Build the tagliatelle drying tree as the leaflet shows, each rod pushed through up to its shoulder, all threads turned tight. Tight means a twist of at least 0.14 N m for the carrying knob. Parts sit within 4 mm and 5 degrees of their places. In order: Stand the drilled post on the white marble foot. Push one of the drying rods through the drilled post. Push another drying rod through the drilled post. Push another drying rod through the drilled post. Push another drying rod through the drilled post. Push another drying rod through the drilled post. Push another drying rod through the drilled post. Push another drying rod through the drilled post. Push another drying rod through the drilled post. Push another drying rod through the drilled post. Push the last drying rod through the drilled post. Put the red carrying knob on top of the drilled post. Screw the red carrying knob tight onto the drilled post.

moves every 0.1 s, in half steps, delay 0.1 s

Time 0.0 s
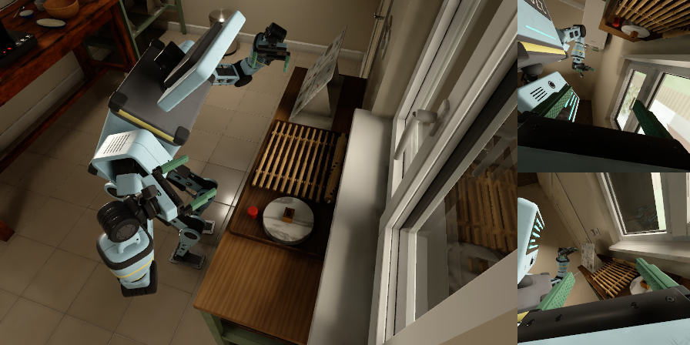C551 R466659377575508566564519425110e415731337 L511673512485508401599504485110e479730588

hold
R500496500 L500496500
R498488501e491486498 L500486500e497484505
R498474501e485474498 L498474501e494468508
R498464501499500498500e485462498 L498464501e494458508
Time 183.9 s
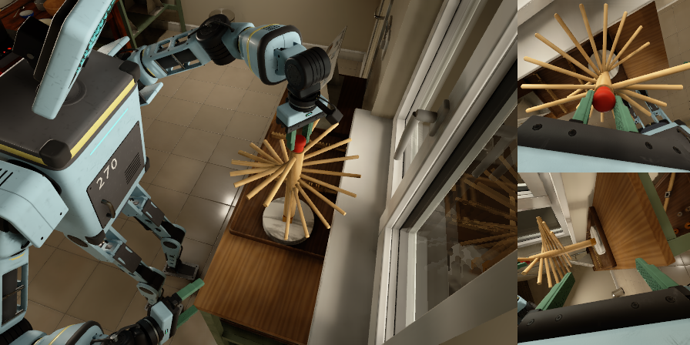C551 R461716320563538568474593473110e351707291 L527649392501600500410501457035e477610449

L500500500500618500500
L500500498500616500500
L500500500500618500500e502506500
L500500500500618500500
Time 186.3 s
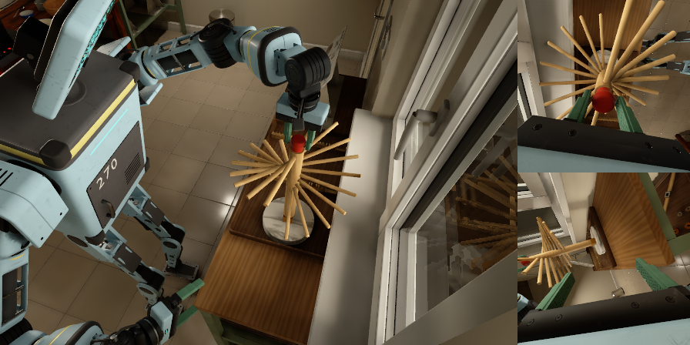C551 R461716320563538568474593473110e351707291 L527649392501600500406500534045e478612450

L500498500500380500500
L500500500500382500500e494490498
L500500500500384500500
L500500500500384500500
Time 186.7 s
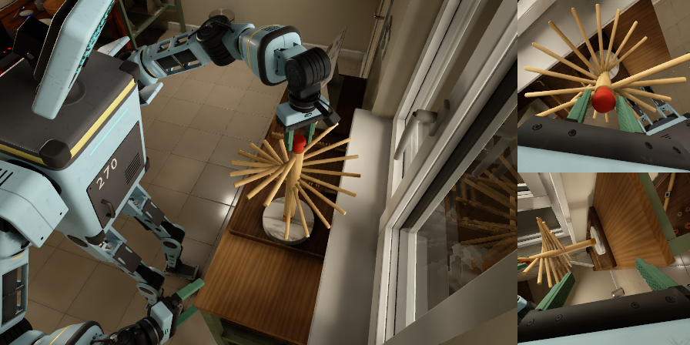C551 R461716320563537568474593473110e351707291 L527649392501600501415501448045e477610449

L500504500500382500500e494490500
L500500500498382500500
L500496500498382500500
L500500500500382500500e494490496
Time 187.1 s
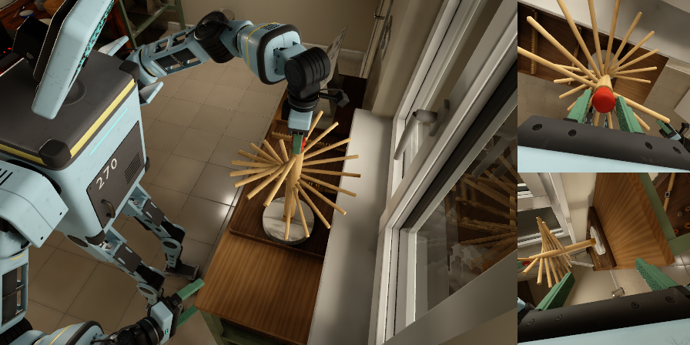C551 R461716320563538568474593473110e351707291 L527649392501600500487500401045e476608449

L500500498500382500500
L500498500500382500500
L500500500500382500500e490488498
L500500500498382500500
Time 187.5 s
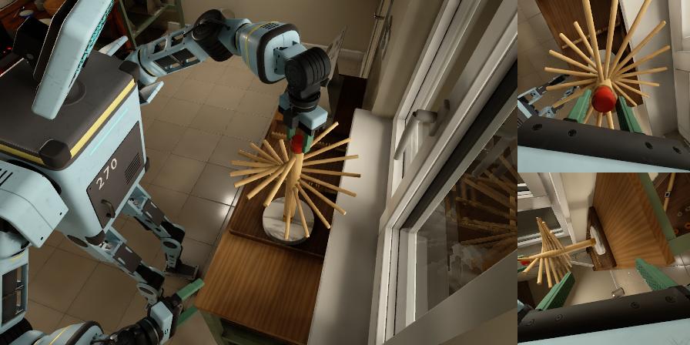C551 R461716320563538568474593473110e351707291 L527649392501600501570500429045e475606448

L498498500498384500500
L500500500500382500492e492488494
L500500500500444500500
L500500500500540500492
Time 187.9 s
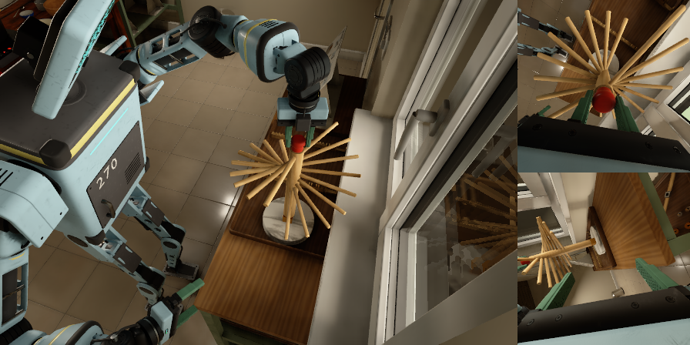C551 R461716321563538568474593473110e351707291 L527649392501600501600499504038e474603448

L500500500500600500500
L502500500500618500500e506510500
L500500500500618500500
L500500500500618500492
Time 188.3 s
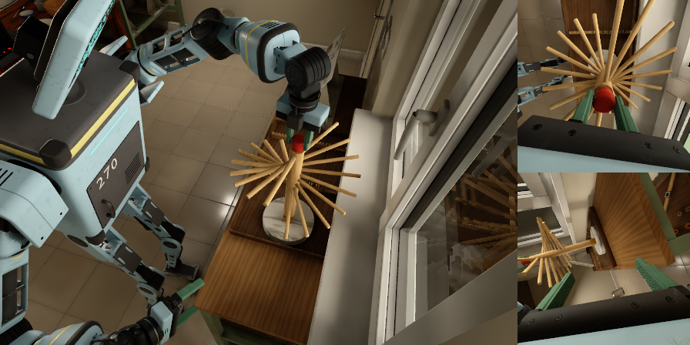C551 R461716320563538568474593473110e351707291 L527649392501600500578500437037e475605448

L500500500500618500500e506510502
L500500500500618500500
L500500500500618500500
L500500500500620500500e504508502
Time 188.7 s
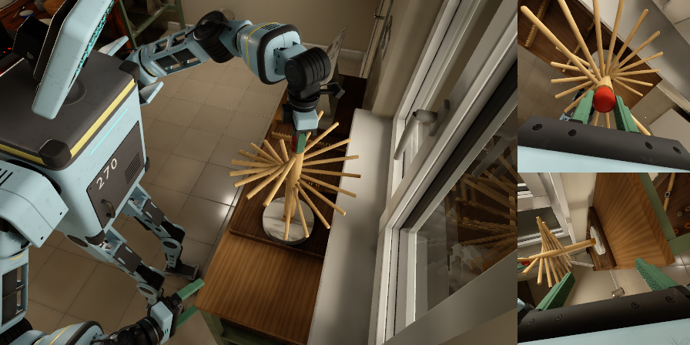C551 R461716320563538568474593473110e351707291 L527649392500600500499500400036e476607449

L500500500500618500500
L500500500500618500500
L500500500500616500500e502506502
L500500500500618500500
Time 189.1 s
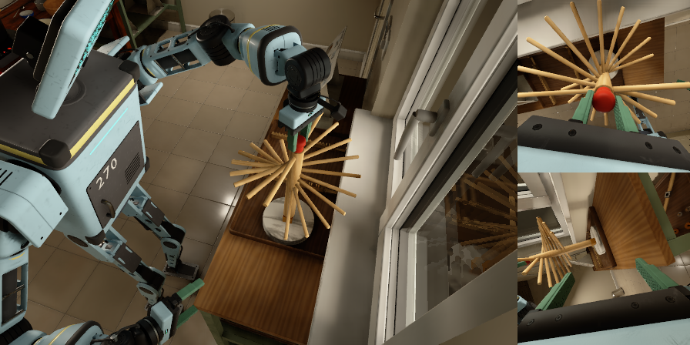C551 R461716320563538568474593473110e351707291 L527649392500600500421501438036e477610449

L500500500500618500500
L500500500500618500500e502504502
L500500500500618500500
L500500500500618500500
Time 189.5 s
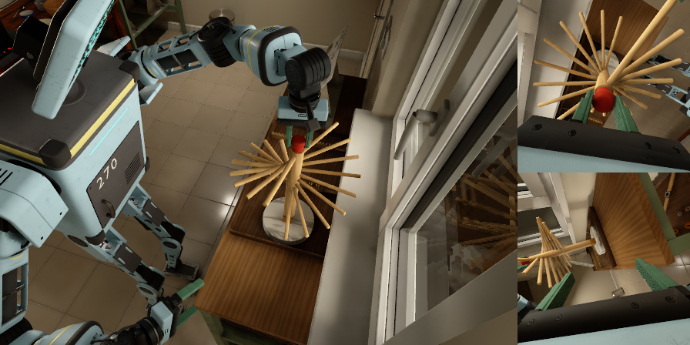C551 R461716320563538568474593473110e351707291 L527649392500600500403500523036e478611449

L500500500500618500500e502506502
L500500500500620500500
L500500500500618500500
L500500500500618500500e500504502
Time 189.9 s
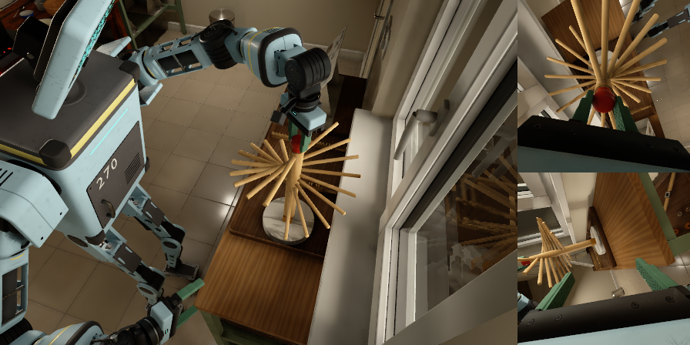C551 R461716320563538568474593473110e351707291 L527649392501600500458500591036e479613450

L500500500500618500500
L500500500500618500500
L500502500500590500500
L498502500500544500500
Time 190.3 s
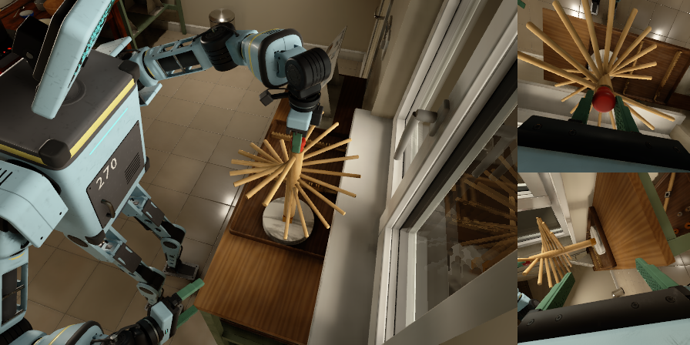C551 R461716320563538568474593473110e351707291 L527649392501600500539499592037e479614449

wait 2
L500502500500502500500
L500502500500498500500
L500502500500492500500
hold
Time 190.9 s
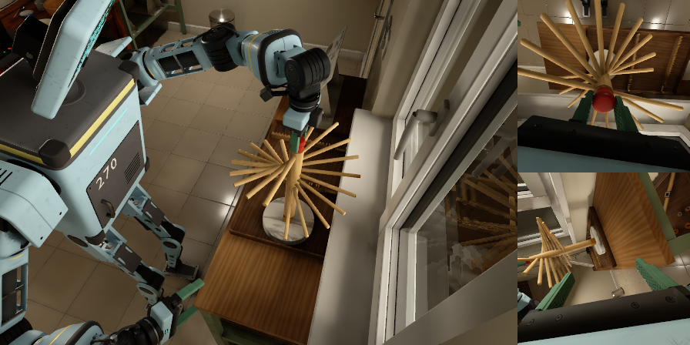C551 R461716320563538568474593473110e351707291 L527649392501600500548499588036e479615450

L500502500500496500534
hold
L502500500
hold
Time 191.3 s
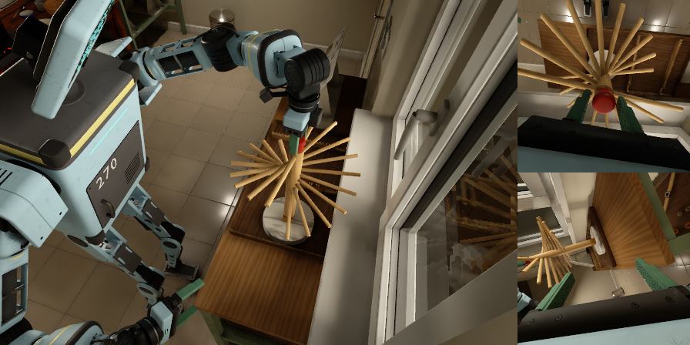C551 R461716320563538568474593473110e351707291 L527650392501600501545499589055e479615450

hold
hold
hold
L500490500498500498500e496488506
L500478500496500492500
